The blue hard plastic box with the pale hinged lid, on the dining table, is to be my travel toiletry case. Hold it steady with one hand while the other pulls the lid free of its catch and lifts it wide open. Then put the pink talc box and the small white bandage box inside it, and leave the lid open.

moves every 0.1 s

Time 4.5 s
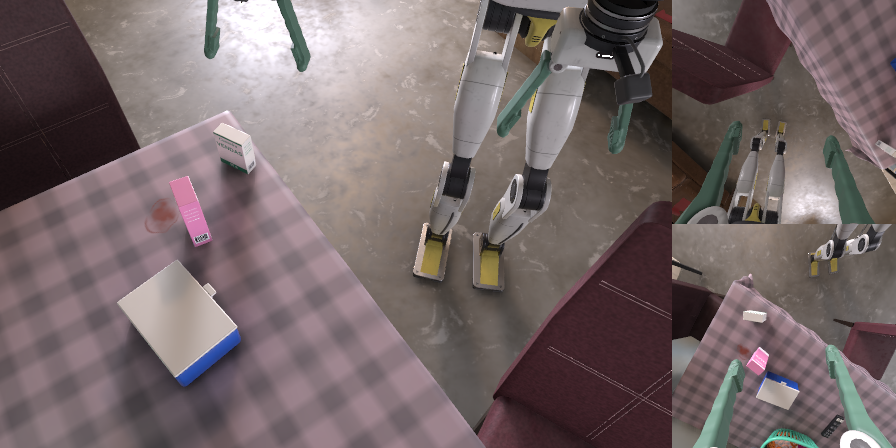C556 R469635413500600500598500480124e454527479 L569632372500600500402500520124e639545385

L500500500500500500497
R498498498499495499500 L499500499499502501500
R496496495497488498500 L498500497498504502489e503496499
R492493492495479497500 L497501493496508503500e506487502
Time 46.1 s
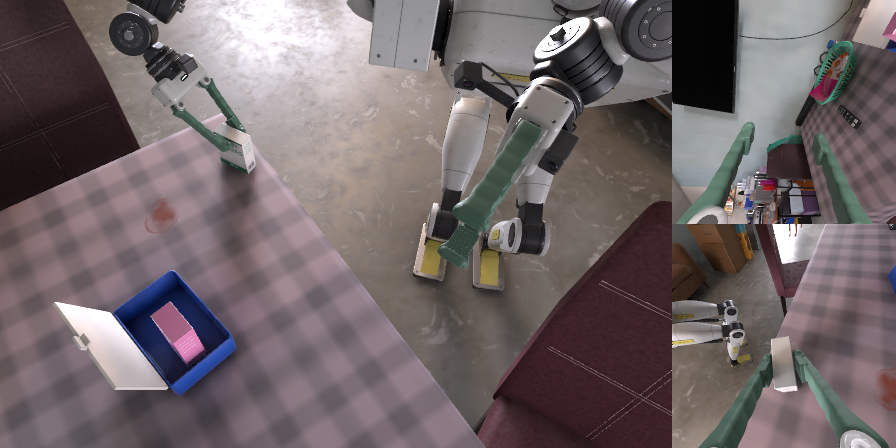C556 R448702433561571465450500413027e461607508 L529614321442517420504598518090e642622368

R500490500
R499480498501502500500
R497472487502507501500
R494470473503513502500
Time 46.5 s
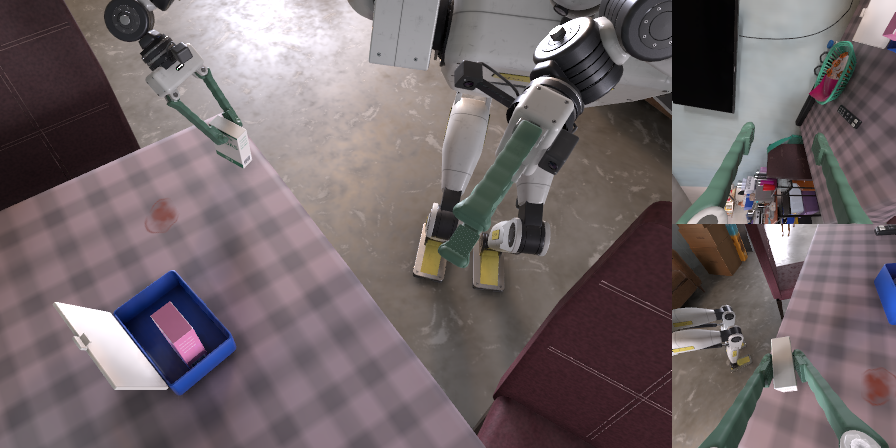C556 R447693429557573462444501417027e464605510 L529614322443517420504598518090e642622368

R490472459504519503500
R487476450505523504500
R486482445504525504500
R486488443503527504500
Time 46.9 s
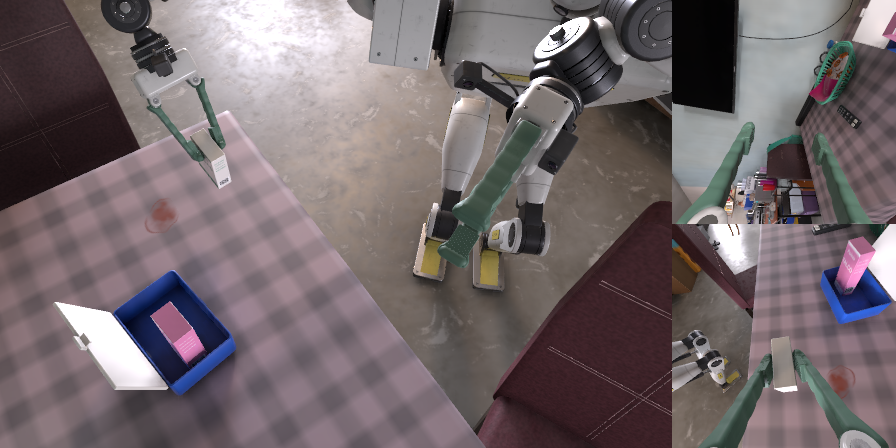C556 R442683406538579452419503441027e464605509 L529614321443517420504598518090e642622368

R485494442501528504500
R484498441500529503500
R484500441499529503500
R485500441497529503500
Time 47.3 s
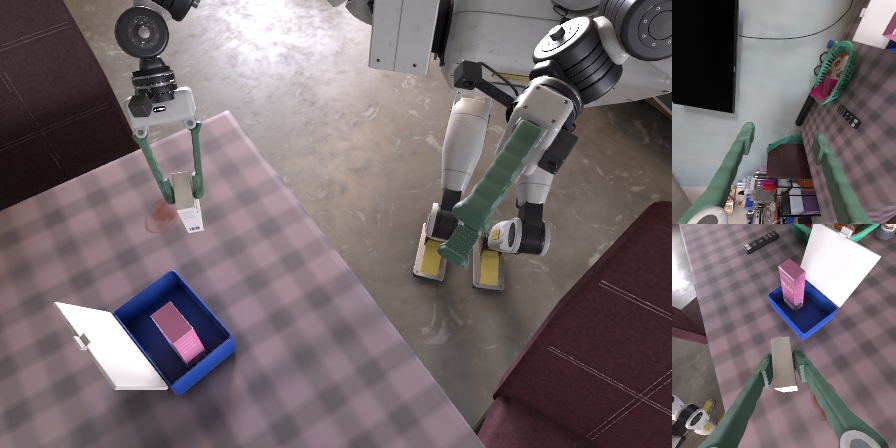C556 R435682381512581442402500480027e459605498 L529614321443517420504598518090e642622368

R485500441495529502500
R484500442494529501500
R485500442493528501500
R486500445492526502500
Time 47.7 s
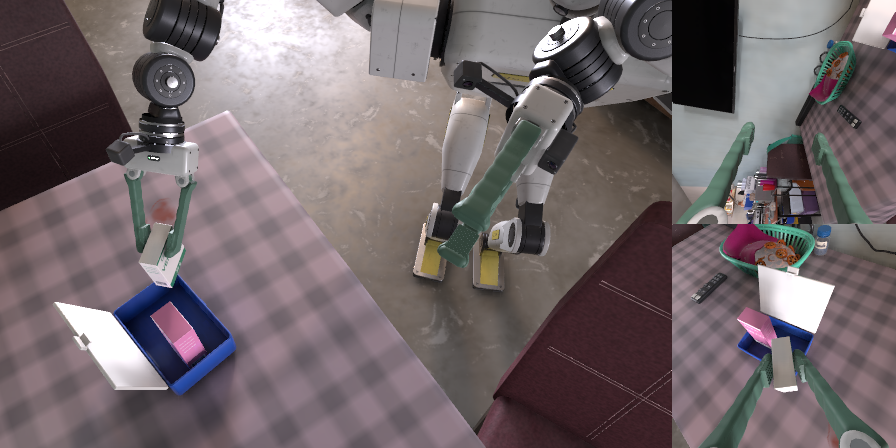C556 R429682355485576436403499523027e458603479 L528614322443517420504598518090e642622368

R489500455493521502500e501500457
R491499468494515501500e497506470
R494500483496508500500e496506484
R498501495498503500500e498503495
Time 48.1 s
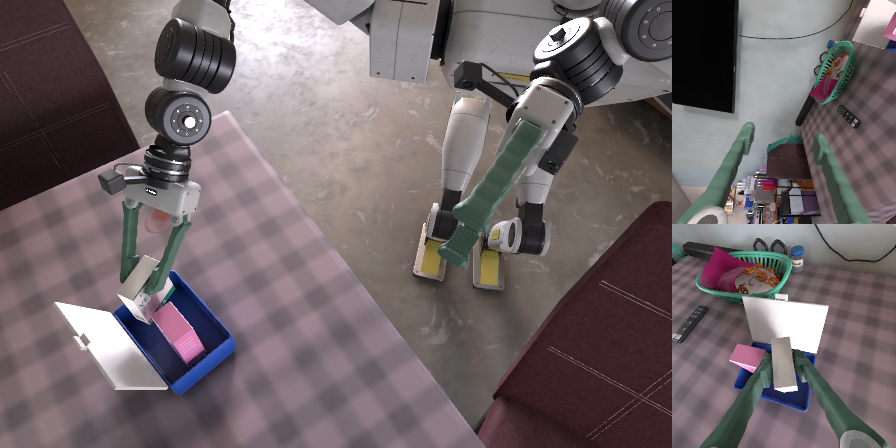C556 R426682343472571436409501541027e457604465 L529614321443517420504598518090e642622368

R500500500e499501500
Re500501500
R500500500
hold
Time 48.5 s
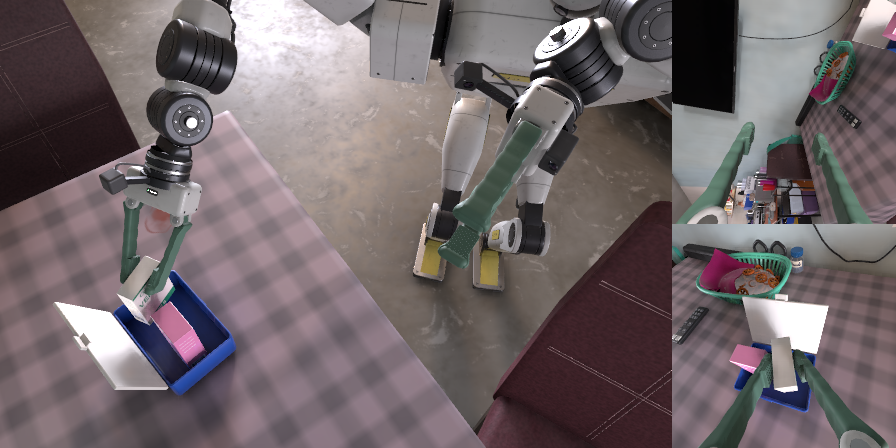C556 R426682343471571435409501541027e457604465 L529614321443517420504598518090e642622368

R500501500
R500507501
R499516501
R498527501500500501500
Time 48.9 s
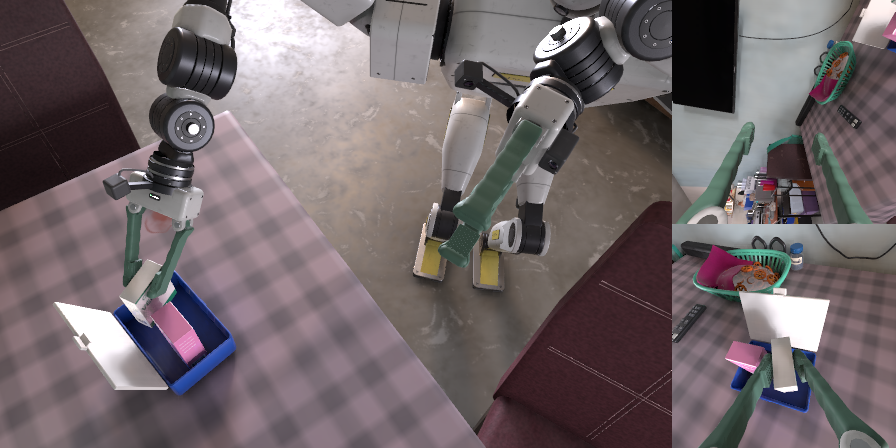C556 R425687344471571435409500541027e456606465 L529614322442517420504598518090e642622368

R497536501
R498533501500499500500
R499526502
R500516501500500500500
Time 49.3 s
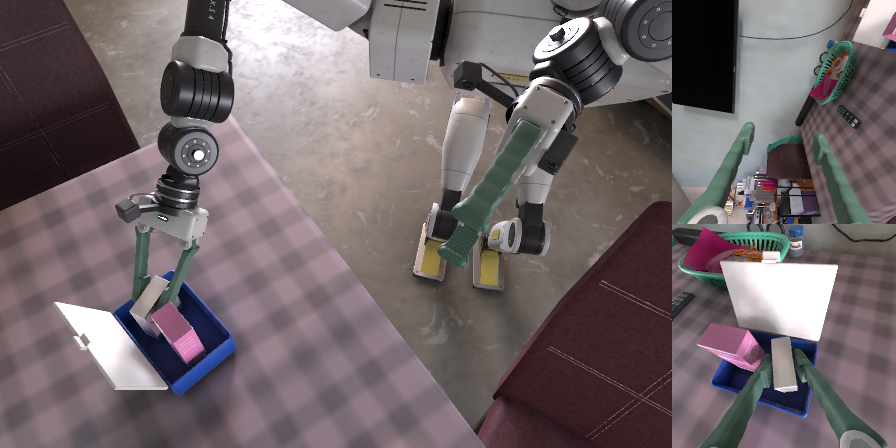C556 R425700344471571435409500540027e452611463 L529614321442517420504598518090e642622368

R500508500500500501519
R501503500
hold
hold
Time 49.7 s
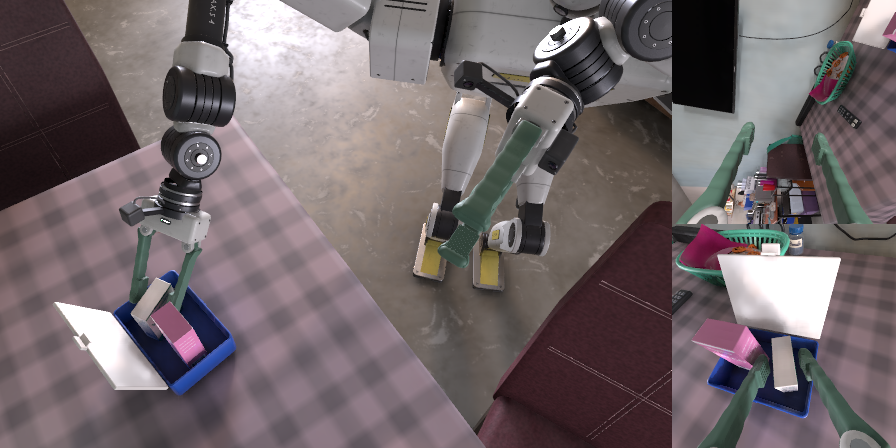C556 R425701344471571435409499540046e452612462 L529614322442517420504598518090e642622368

hold
hold
R500493502
R501485504500500499504
R504474508
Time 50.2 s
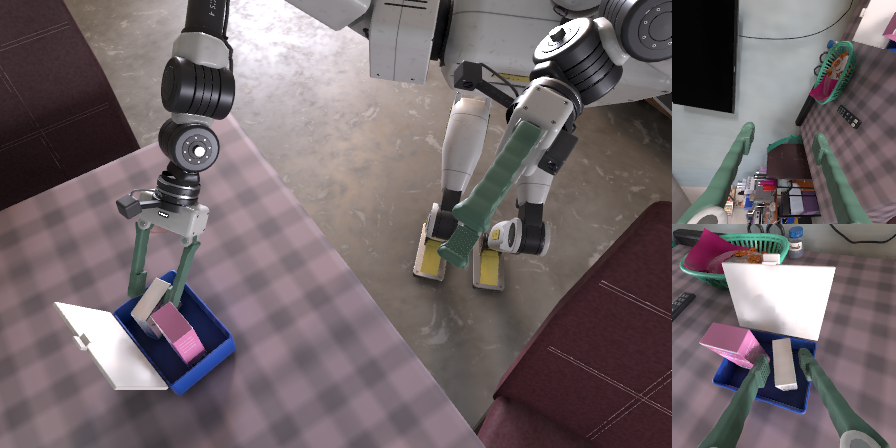C556 R425697345472571435409500540047e452611464 L529614321442517420504598518090e642622368

R506467512500501500525
R510463519
R512463526500500499532
R515465532
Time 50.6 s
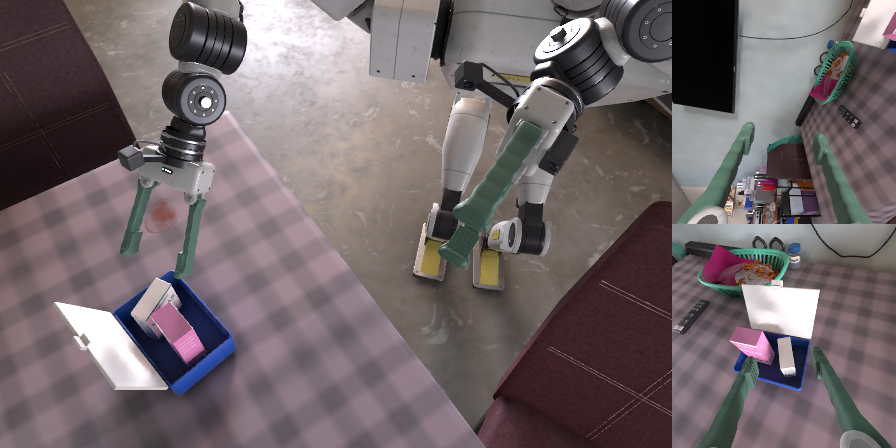C556 R430681355472570435409501541088e456605476 L529614321442517420504598518090e642622368

R516467534501500500500
R513474529
R509482519
R504492509
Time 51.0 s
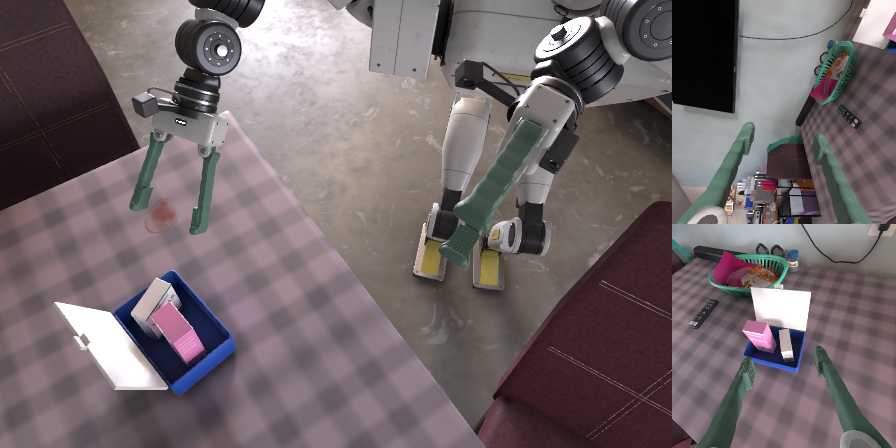C556 R435670366471570435409500541090e460601489 L529614322442517420504598518090e642622368

hold
R500501500
hold
hold
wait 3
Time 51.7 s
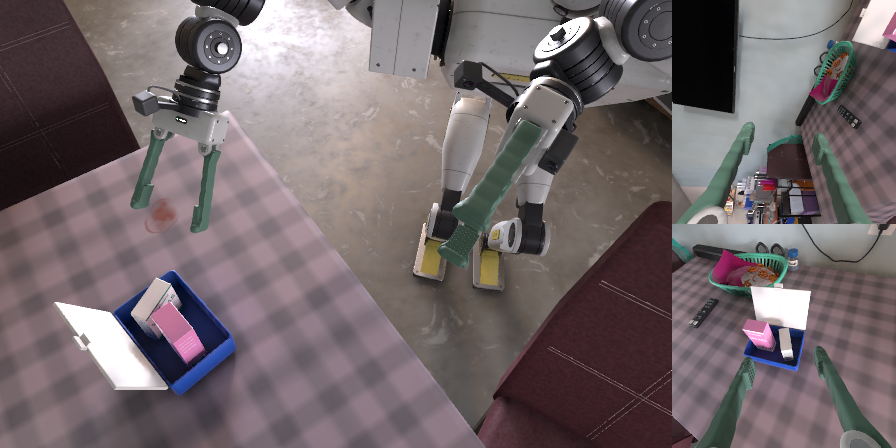C556 R435670366471571436409500541090e461601490 L529614321442517420504598518090e642622368

hold
hold
hold
hold
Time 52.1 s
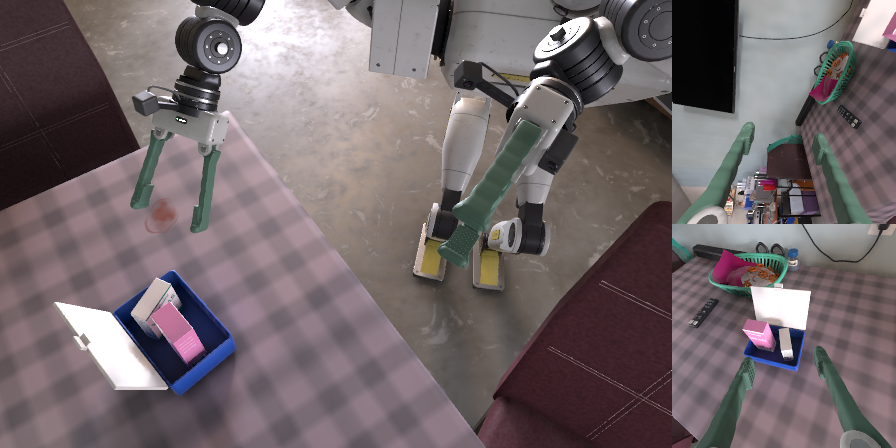C556 R435670366471571436409500541090e461601490 L529614321442517420504598518090e642622368

hold
hold
hold
hold
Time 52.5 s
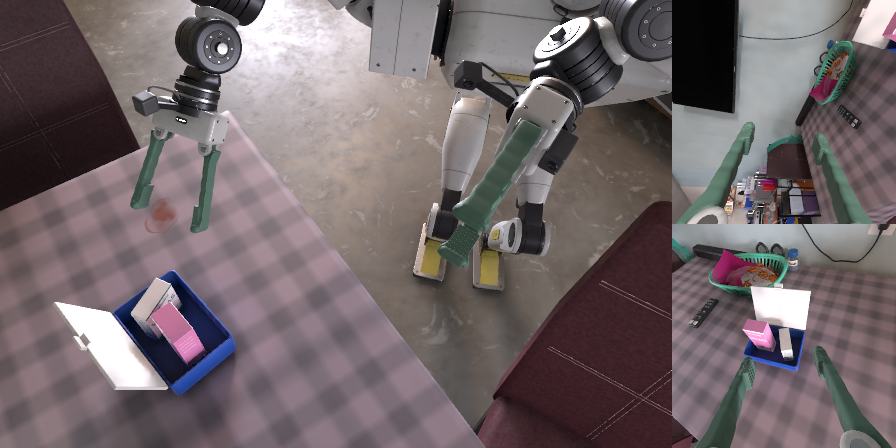C556 R435670366471571436409500541090e461601490 L529614322442517420504598518090e642622368

done
